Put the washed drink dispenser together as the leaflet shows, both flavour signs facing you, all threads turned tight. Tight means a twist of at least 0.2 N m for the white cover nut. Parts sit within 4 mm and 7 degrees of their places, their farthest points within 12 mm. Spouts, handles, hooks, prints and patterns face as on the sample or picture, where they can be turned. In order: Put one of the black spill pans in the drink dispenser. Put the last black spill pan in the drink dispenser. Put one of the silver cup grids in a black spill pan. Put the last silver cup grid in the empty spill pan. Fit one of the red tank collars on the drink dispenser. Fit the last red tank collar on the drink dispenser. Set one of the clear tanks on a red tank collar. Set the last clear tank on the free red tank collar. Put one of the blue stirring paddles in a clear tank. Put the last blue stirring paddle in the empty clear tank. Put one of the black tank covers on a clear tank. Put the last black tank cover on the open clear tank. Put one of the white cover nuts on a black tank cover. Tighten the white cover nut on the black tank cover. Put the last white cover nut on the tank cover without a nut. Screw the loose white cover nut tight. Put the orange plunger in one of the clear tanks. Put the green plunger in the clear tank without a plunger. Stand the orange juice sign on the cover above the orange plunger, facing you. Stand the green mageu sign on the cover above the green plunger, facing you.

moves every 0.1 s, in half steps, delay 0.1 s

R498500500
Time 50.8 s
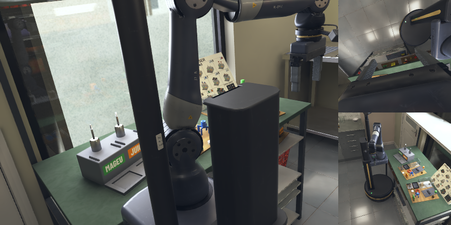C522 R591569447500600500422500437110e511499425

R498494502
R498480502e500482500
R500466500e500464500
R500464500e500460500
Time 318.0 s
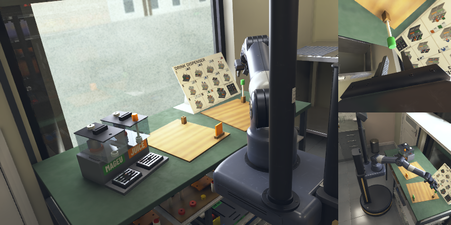C522 R592612646498575567400500497037e579553525

R499536497
R499534497
R499528497
R499516497
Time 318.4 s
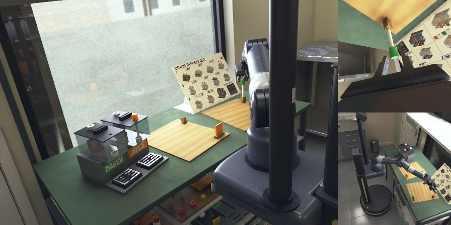C522 R592619646498574567400500497037e579556526

R499508497
hold
R499500497
R499498497501500498463
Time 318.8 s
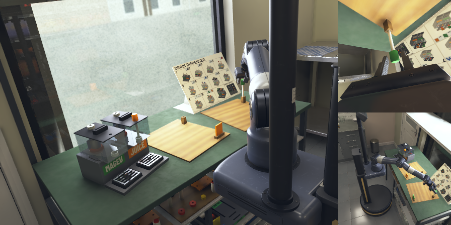C522 R592621646498574567400500497037e579557526

hold
R499498497500500500500
hold
hold
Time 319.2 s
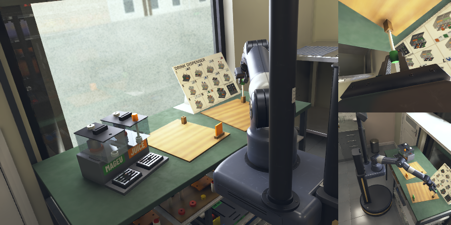C522 R592622646498574567400500497022e579557526

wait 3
R499478497
R499458497
R498442499
R498436496
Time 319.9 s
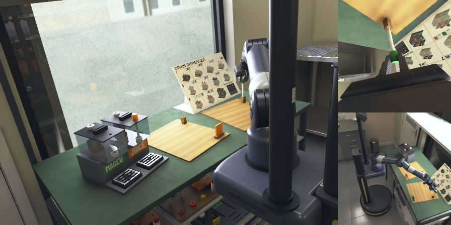C522 R592617646498574567400500497022e578555526

R485428483500498500500
R468426466500496500500
R447434447500494500500
R434448430500492500500
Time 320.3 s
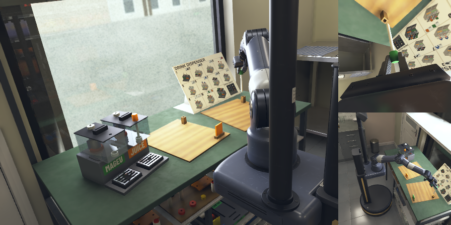C522 R587602642497574567400500495022e575538519

R425458422500492500500
R423468421500492500500
R422474420499492502500
R423476418499490502500
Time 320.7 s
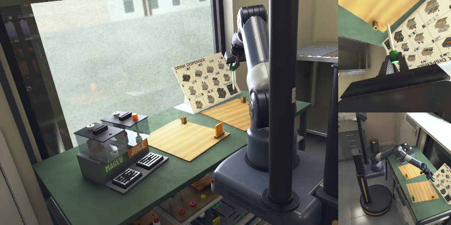C522 R571594625493574567401500489022e568518506

R422476420498490499500
R422476420498490499500
R423476421499492502500
R422476420499492502500
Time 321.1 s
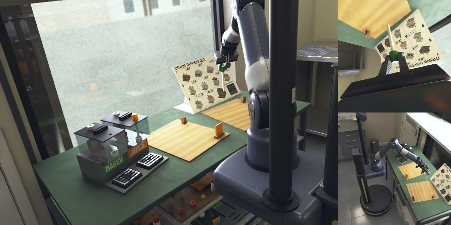C522 R554589608489574566402500483022e562506492

R422478420500490500500
R422478420500490500500
R422476420500492500500
R422476420500492500500
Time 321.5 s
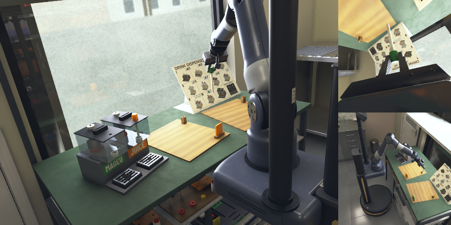C522 R539585593485574566403500477022e558500482

R422476420497490501500
R422476420499490502500
R420476419500490500500
R422478420500490500500
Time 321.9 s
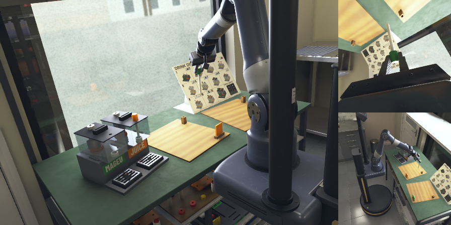C522 R519579573480574564405500470022e554494465

R422478420499490502500
R423478421499492502500
R422476420500492500500
R420476419498490499500
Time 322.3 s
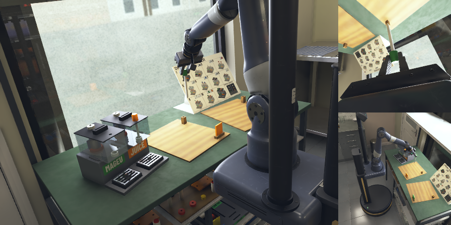C522 R502574556476574563407500464022e554491455

R420476419499490502500
R423478421499490502500
R422478420500490500500
R422478420500492500500
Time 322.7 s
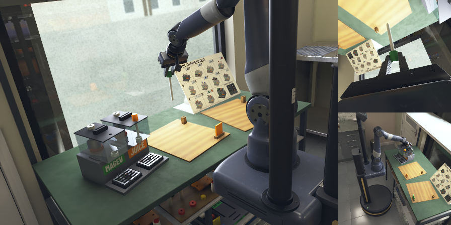C522 R485569539471574561409500458022e555490448

R422478420500492500500
R423478421499490502500
R422478420499490502500
R422478420500490500500
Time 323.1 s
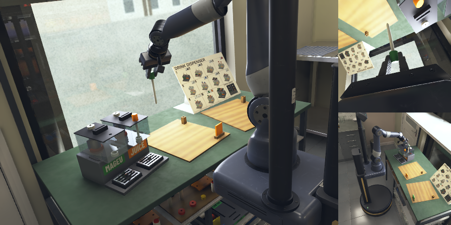C522 R468565521468574559412500452022e553490446

R422478420498490499500
R423478421499490502500
R422480420499490502500
R423484421500490500500
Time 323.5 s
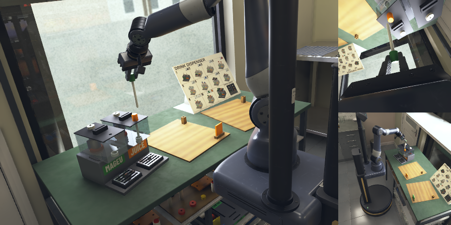C522 R453561506464574557415500447022e549491445

R423494421500490500500
R425506422500492500500
R438528435499494502500
R457546453499494502500
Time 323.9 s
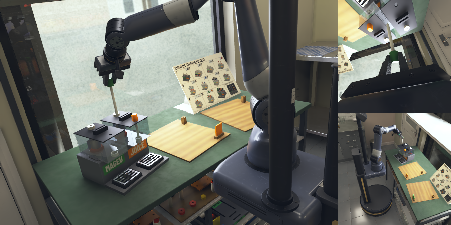C522 R436559489461574555419501442022e538493444

R479544478
R495534494
R503520499
R504510501
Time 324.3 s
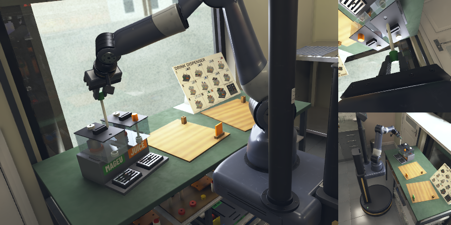C522 R429569483459574553420500439022e531495443

hold
hold
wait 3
R505500503
R507500505
